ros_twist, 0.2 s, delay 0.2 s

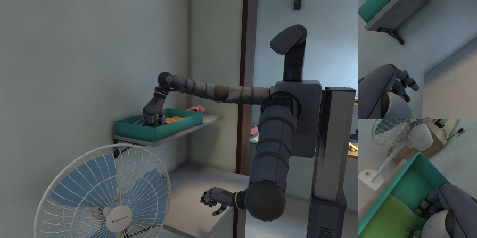R 593 136 1141, 10 -20 -97, 11 98 -19, 10, tips 15 29 124, 15 65 125, 7 44 74, -10 41 66, -22 39 59. L 309 207 857, 58 -6 -81, -80 9 -59, 33, tips 15 -13 124, 15 -80 125, 6 -44 74, -10 -40 66, -21 -39 59. Base. Camera -13 1108 1419, 44 -87 -21, -89 -45 0

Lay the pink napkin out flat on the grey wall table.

right_twist: {linear: {x: 0.001, y: 0.016, z: 0.033}, angular: {x: 0.00, y: 0.00, z: 0.00}}
right_gripper: {position: 0.019}
right_thumb: {thumb_x: 0.000, thumb_y: -0.011, thumb_z: 0.000}
right_index: {index_x: -0.004, index_y: 0.012, index_z: 0.000}
right_middle: {middle_x: 0.000, middle_y: 0.000, middle_z: 0.000}
right_ring: {ring_x: 0.000, ring_y: 0.000, ring_z: 0.000}
right_little: {little_x: 0.000, little_y: 0.000, little_z: 0.000}
left_twist: {linear: {x: 0.000, y: 0.000, z: 0.000}, angular: {x: 0.00, y: 0.00, z: 0.00}}
left_gripper: {position: 0.034}
left_thumb: {thumb_x: 0.000, thumb_y: 0.000, thumb_z: 0.000}
left_index: {index_x: 0.000, index_y: 0.000, index_z: 0.000}
left_middle: {middle_x: 0.000, middle_y: 0.000, middle_z: 0.000}
left_ring: {ring_x: 0.000, ring_y: 0.000, ring_z: 0.000}
left_little: {little_x: 0.000, little_y: 0.000, little_z: 0.000}
cmd_vel: {linear: {x: 0.000, y: 0.000}, angular: {z: 0.00}}
